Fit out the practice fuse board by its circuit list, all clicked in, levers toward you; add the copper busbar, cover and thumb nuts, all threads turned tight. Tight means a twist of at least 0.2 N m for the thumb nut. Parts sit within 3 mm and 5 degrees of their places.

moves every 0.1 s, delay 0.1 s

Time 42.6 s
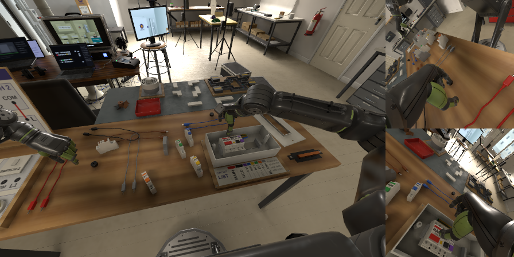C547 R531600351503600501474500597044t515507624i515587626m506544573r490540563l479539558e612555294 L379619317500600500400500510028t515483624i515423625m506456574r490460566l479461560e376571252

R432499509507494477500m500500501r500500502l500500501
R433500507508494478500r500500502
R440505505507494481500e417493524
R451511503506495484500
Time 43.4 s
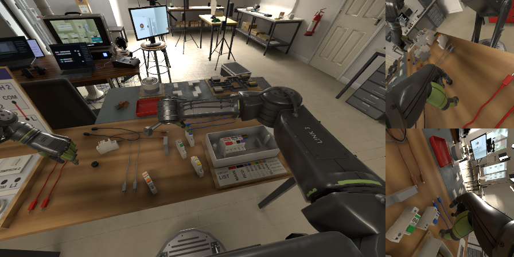C547 R494607357546587519462500593043t515507624i515587626m506544574r490540566l478539559e558554319 L380619317500600500400500510028t515483624i515423625m506456574r490460566l479461560e377571252

hold
R501499498500500500500
hold
R501500499t500504500i500497500
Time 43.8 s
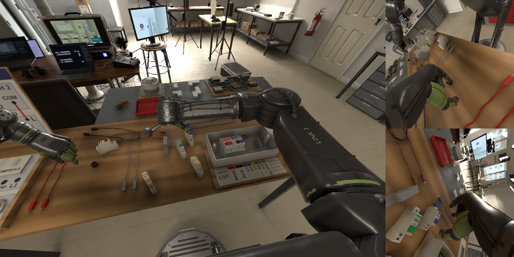C547 R493607357546587519462500593043t515507624i515587626m506544574r490540566l478539559e557555319 L379619317500600500400500509028t515483624i515423625m506456574r490460566l479461560e376571252

R505508501
R508518502501501499500t500504500i500497500
R509526502t500504500i500496500
R506528502501501499500t500504500e496512499
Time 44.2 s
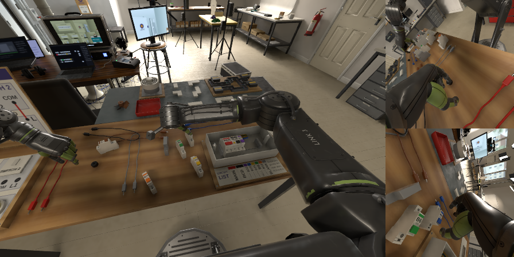C547 R495613358547586519463499593038t515511624i515584626m506544574r490540566l478539559e558557319 L379619317500600500400500509028t515483624i515423625m506456574r490460566l479461560e377571252

R504524501i500496500
R502516499t500503500i500495500
R501508498t500503500i500495500
R501502499t500504500i500495500
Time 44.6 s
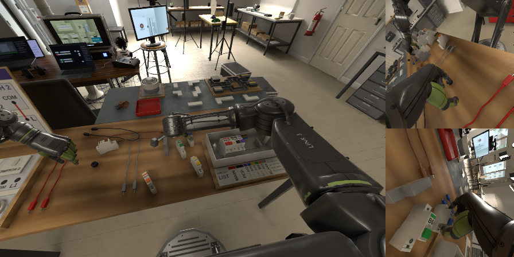C547 R496622358548586519464499593032t515514624i515579626m506544574r490540566l478539559e557561318 L379619317500600500400500510028t515483624i515423625m506456574r490460566l479461560e377571252

Rt500504500i500494500
Rt500504500i500494500
Ri500495499
Rt501512498i501488497m500500498r500501498l501501498
Rt501521496i502480495m500500497r500500497
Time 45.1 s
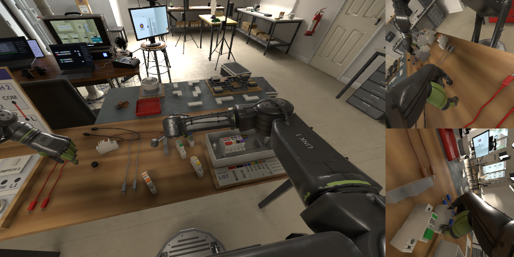C547 R496622358548586519464499593027t515517625i515574626m506544574r490540566l478539559e557562318 L379619317500600500400500510028t515483624i515423625m506456574r490460566l479461560e377571252

Rt502524494i503478494m500500497r500500497l501501497
Rt502525494i503477494m500500497r500500497
Rm500500497r500500497l500500498
Ri503476493m500500497r500500497l500500498
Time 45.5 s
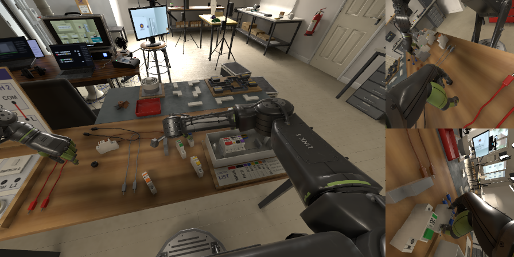C547 R496622358548586519464499593024t515519624i515573625m506544570r490540562l479540556e557562318 L379619317500600500400500509028t515483624i515423625m506456574r490460566l479461560e377571252

Rm500500497r500500497l500500498
hold
Rm500500497r500501497l500501498
hold
R502499499m500500497l500501498
hold
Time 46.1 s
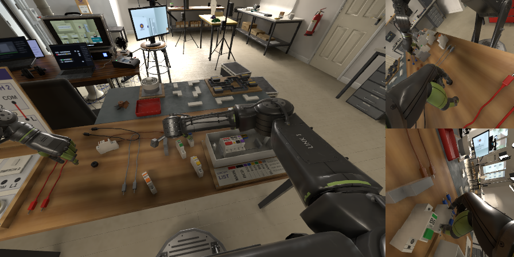C547 R496622358548586519464499593025t515519624i516573625m506544565r490541558l478541553e557562318 L379619317500600500400500510028t515483624i515423625m506456574r490460566l479461560e377571252

Rm500501498r500501499l500501499
hold
hold
R501485500r499502499
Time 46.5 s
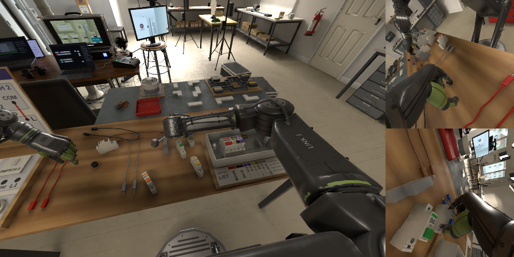C547 R496622358548586519464499593025t515519624i516573625m506545563r490542556l478542551e557562318 L379619317500600500400500510028t515483624i515423625m506456574r490460566l479461560e377571252

R501470500
R502454499
R506446498e506471502 Le501500502
R521449497500502500500e519472500
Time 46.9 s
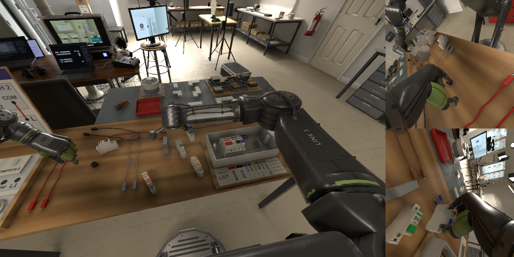C547 R497608358547586519464499593025t515519624i516573625m506545563r490543556l478542551e559557319 L379619317500600500400500510028t515483624i515423625m506456574r490460566l479461560e377571252

R538459496500503500500e534477496
R553477494499504500500
R560492491499505500500
R563497489500505500500
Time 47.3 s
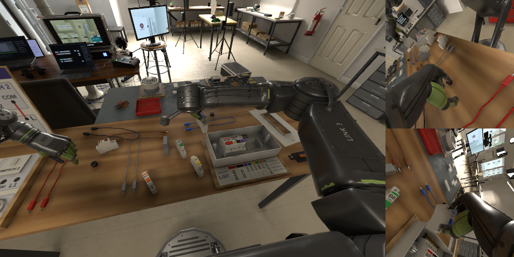C547 R514594356548586517468499595025t515519624i516573625m506545563r490543556l478542551e572547317 L379619317500600500400500510028t515483624i515423625m506456574r490460566l479461560e377571252

R562499487500505500500e551498479
R562499485499505500500
R559499484499505500500
R554501484499505500500
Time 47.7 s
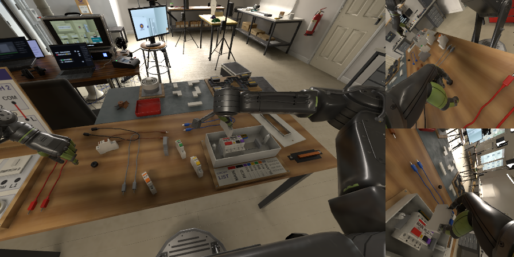C547 R540595350549586513475500597025t515519624i516573625m506545563r490543556l478542551e596547308 L379619317500600500400500509028t515483624i515423625m506456574r490460566l479461560e376571252

R546501486500504500500
R535503489500503500500
R522504492
R510503496
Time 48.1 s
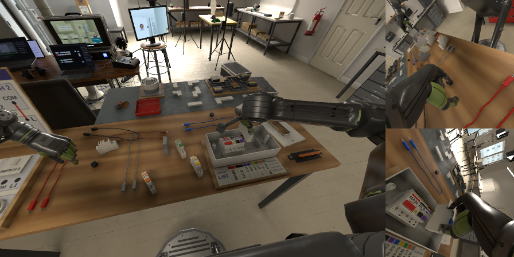C547 R557596345549587510480500598025t515519624i516573625m506545563r490543556l478542551e612549295 L379619317500600500400500509028t515483624i515423625m506456574r490460566l479461560e376571252

hold
hold
hold
R500510499501501499500e496501504
